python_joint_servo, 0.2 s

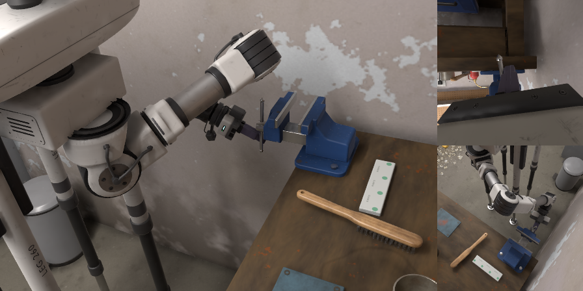R joints -54 110 -124 116 -109 109 -33, 361 449 0, 88 12 -45, -22 96 -17, 0. Torso joints 616. Camera 770 -465 714, -42 69 -59, 89 45 -10
arm.servo_j([-0.939, 1.927, -2.171, 2.018, -1.907, 1.911, -0.582])
arm.gripper.move(0.000)
torso.move(0.616)

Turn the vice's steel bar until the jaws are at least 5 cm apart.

arm.servo_j([-0.891, 1.962, -2.140, 2.157, -1.873, 1.942, -0.493])
